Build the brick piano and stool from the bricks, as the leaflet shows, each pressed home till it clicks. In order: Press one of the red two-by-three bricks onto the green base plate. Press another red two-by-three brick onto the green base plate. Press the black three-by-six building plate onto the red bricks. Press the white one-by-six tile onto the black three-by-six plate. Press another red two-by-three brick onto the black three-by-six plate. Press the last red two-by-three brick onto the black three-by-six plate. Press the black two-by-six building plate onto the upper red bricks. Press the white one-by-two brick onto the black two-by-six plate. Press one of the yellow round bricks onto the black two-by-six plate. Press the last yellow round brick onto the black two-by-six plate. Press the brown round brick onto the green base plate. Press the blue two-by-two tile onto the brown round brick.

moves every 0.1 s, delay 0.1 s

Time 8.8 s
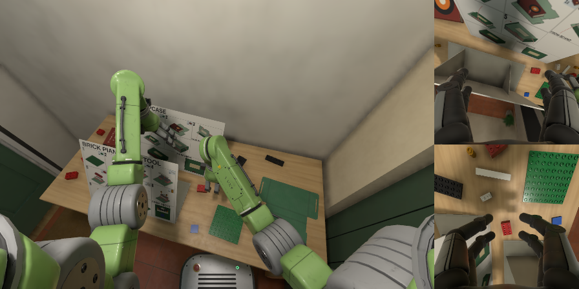C555 R496682329501600499477499403044t518470646i518530647m482530647r482470647e537627263 L441640352500600501600500500126t518574647i518426647m482426647r482574647e447602279 E500555

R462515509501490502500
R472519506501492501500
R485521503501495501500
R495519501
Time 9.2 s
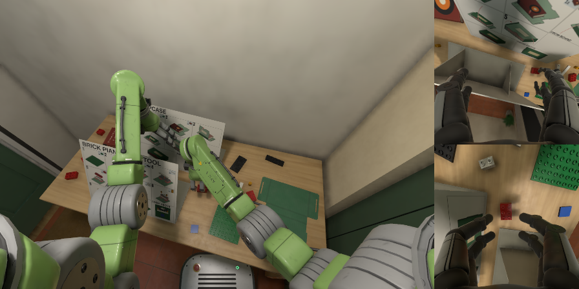C555 R481688333501600499491499400044t518470646i518530647m482530647r482470647e528625272 L441640352500600501600500500126t518574647i518426647m482426647r482574647e447602279 E500555

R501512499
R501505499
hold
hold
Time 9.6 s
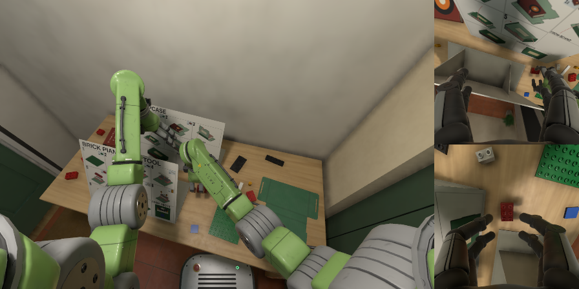C555 R480692333500600500491500400044t518470646i518530647m482530647r482470647e527627272 L441640352500600501600500500126t518574647i518426647m482426647r482574647e447602279 E500555

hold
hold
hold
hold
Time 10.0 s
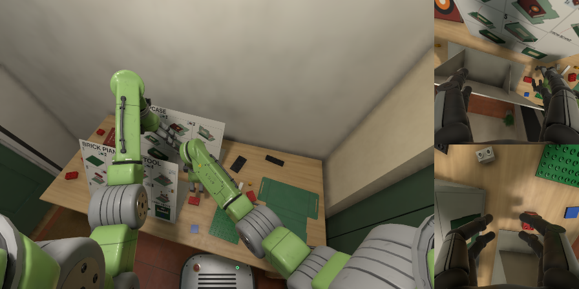C555 R480692333500600500491500400044t518470646i518530647m482530647r482470647e527627272 L441640352500600501600500500126t518574647i518426647m482426647r482574647e447602279 E500555

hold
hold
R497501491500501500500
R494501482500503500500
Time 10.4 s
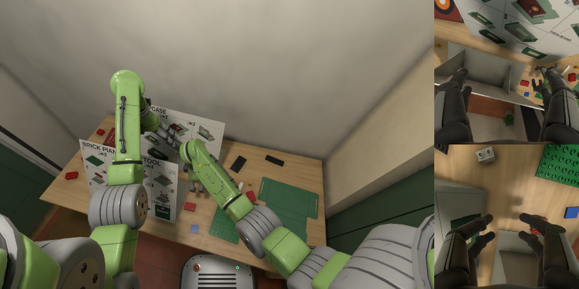C555 R480692333500600500491500400044t518470646i518530647m482530647r482470647e527627272 L441640352500600501600500500126t518574647i518426647m482426647r482574647e447602279 E500555

R492500476500507500500
R491500476500510500500
R491501479500508500500
R493501484
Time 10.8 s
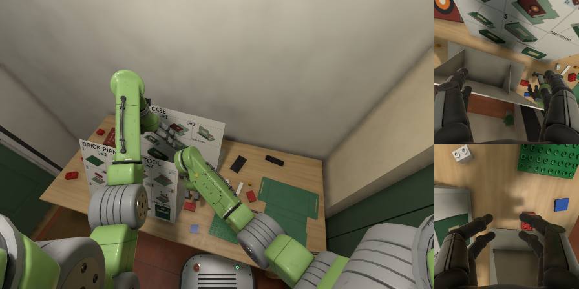C555 R477692324500600500481500402044t518470646i518530647m482530647r482470647e528628267 L441640352500600501600500500126t518574647i518426647m482426647r482574647e447602279 E500555

R497501491
hold
hold
hold
R500500492500501502500t500502500i500497499m500497499r500503499
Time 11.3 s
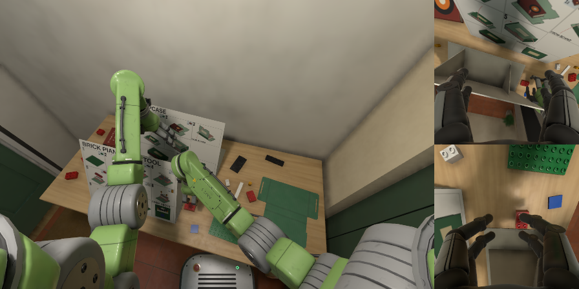C555 R475692321500600500480500402044t518470646i518530647m482530647r482470647e528629265 L441640352500600501600500500126t518574647i518426647m482426647r482574647e447602279 E500555

R499500484500501504500t500506499i500491498m500491498r500509498
R499501479502501508500t500502500i500497500m500497500r500503500
R500502479503501511500i500501500m500501500r500499500
R500504483502501509500i500504501m500504501r500496501
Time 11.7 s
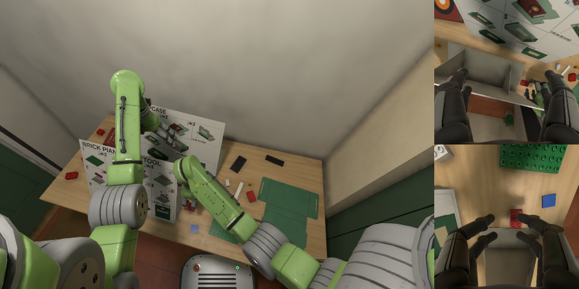C555 R475692316495600501478500402035t518473646i518524646m482524646r482476646e532631260 L441640352500600501600500500126t518574647i518426647m482426647r482574647e447602279 E500555

R500505488
R499504494
hold
R500501500
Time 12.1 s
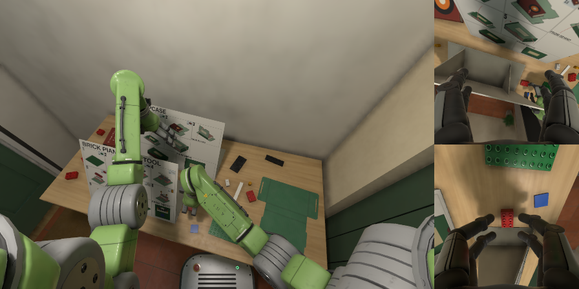C555 R474694311487599503478500403040t518472646i518528647m482528647r482472647e537634255 L441640353500600501600500500126t518574647i518426647m482426647r482574647e447602279 E500555

hold
hold
hold
R499509498
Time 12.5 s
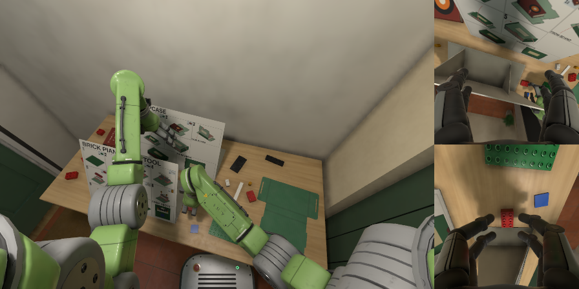C555 R474694311487599503478500403040t518472646i518528647m482528647r482472647e537634255 L441640352500600501600500500126t518574647i518426647m482426647r482574647e447602279 E500555

R499517498500500501500
R499521498
R500518499
R500516499
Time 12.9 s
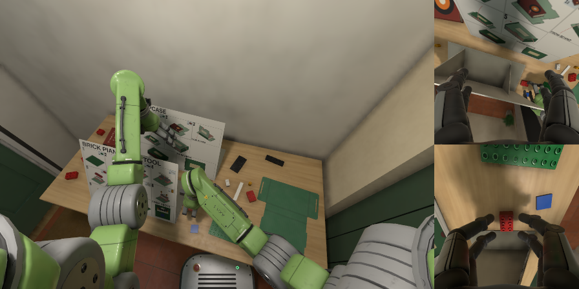C555 R474699311486599503478500403040t518472646i518528647m482528647r482472647e537635255 L441640352500600501600500500126t518574647i518426647m482426647r482574647e447602279 E500555

R501514499
R501514499
R501514499
R500512499
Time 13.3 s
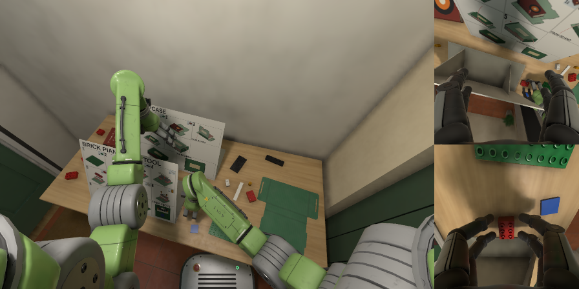C555 R474705311486599503478500403040t518472646i518528647m482528647r482472647e537636255 L441640352500600501600500500126t518574647i518426647m482426647r482574647e447602279 E500555

R500508499
R500505499
hold
hold
Rt500505500i500496500m500495500r500505500
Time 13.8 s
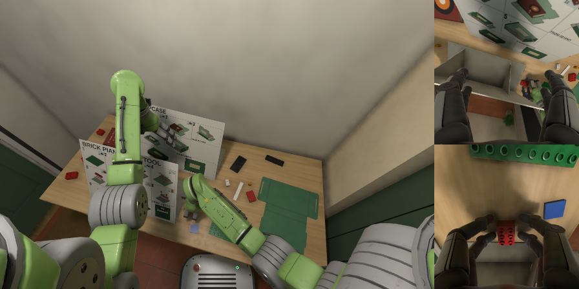C555 R474708311486599503478500403040t518472646i518528646m482528647r482472647e537636255 L441640353500600501600500500126t518574647i518426647m482426647r482574647e447602279 E500555

hold
hold
Rt500501500i500498500
Rt500505499i500493499m500493498r500507498
